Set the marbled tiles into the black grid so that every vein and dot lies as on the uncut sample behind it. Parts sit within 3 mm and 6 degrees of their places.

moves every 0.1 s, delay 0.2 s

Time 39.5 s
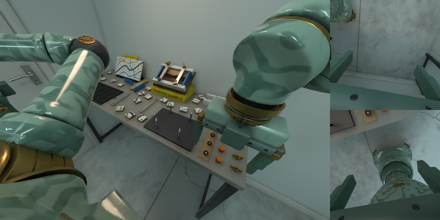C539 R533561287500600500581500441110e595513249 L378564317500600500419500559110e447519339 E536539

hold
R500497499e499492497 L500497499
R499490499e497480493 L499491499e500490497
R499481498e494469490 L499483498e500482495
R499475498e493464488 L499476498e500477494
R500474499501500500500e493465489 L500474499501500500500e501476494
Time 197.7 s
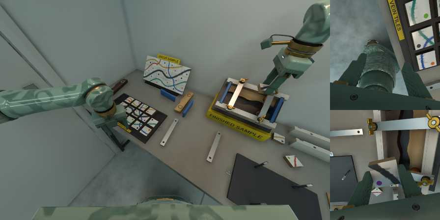C549 R592568337501600500542500591045e625522273 L448609317500600500592500539064e383546286 E500549

R434508508500502501500
R434509509500502501500e466500535
R435511509500503501500e463501533
R435513508500503501500
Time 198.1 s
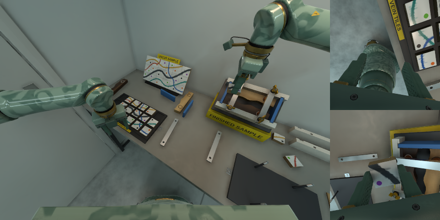C549 R564571342501600500546499589045e612522288 L448609317500600500592500539064e383546286 E500549

R435516508500503501500
R436518508500503501500
R437521508500503501500
R438525508500503501500
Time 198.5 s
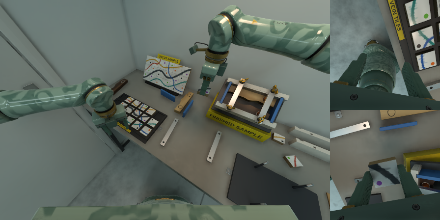C549 R536577346501600500550499587045e593524302 L448609317500600500592500539064e383546286 E500549

R440530507500502501500
R444535507500502501500
R448541506500503501500
R455548505
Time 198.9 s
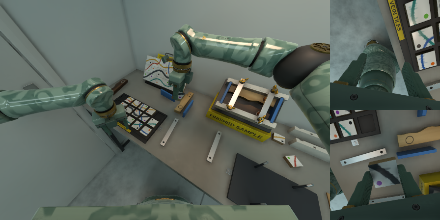C549 R511590350501600499553500585045e570532309 L448609317500600500592500539064e383546286 E500549

R462553504501502501500
R472552503
R483548501
R491537500
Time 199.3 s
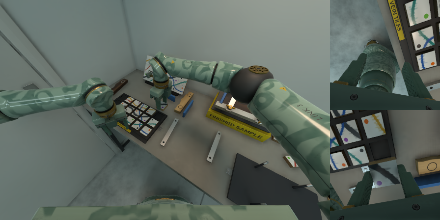C549 R495611352501600500556499583045e552546309 L448609317500600500592500539064e383546286 E500549

R496525499500500501500
R499513499
hold
hold
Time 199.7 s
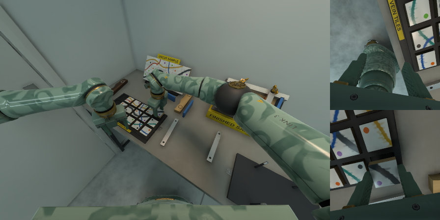C549 R493623353500600500556500583045e547553308 L448609317500600500592500539064e383546286 E500549

hold
R499505499
R499510498
R500512499
R500511500
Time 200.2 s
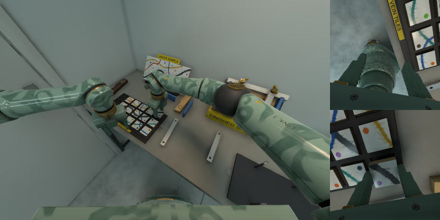C549 R493624353500600500556500583045e547553307 L448609317500600500592500539064e383546286 E500549

R500508499
R500505499500500500510
R500502500500499500505
hold
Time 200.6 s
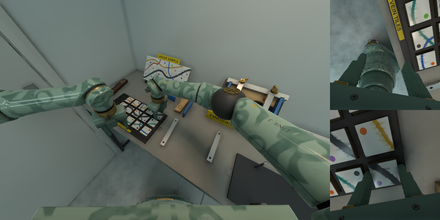C549 R493629352500600500556500583045e546556307 L448609317500600500592500539064e383546286 E500549

hold
R499497499
R500489499
R500480499500500501500
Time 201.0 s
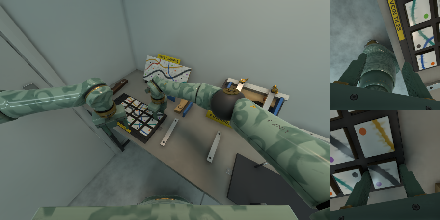C549 R493629352501600500555500583050e545557306 L448609317500600500592500539064e383546286 E500549

R502472499
R506465499500500500514
R513455496
R522448494500501500500
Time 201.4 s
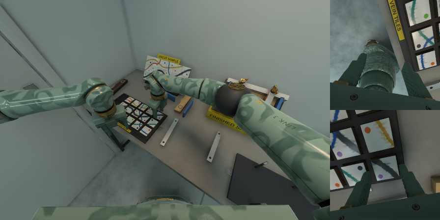C549 R493619352500600500555500583050e550550309 L448609317500600500592500539064e383546286 E500549

R533450492
R541455490
R547462488
R551468487
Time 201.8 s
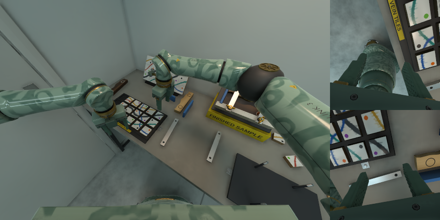C549 R502600350499600501556500583064e563539310 L448609317500600500592500539064e383546286 E500549

R555473487499501499500
R558478487
R559483486
R559485486500501500500
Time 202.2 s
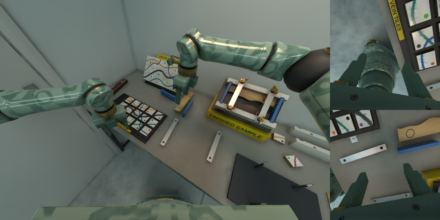C549 R527585344500600501557500582064e591529303 L448609317500600500592500539064e383546286 E500549

R560488486
R560490486499501499500
R560492486499501499500
R560494486
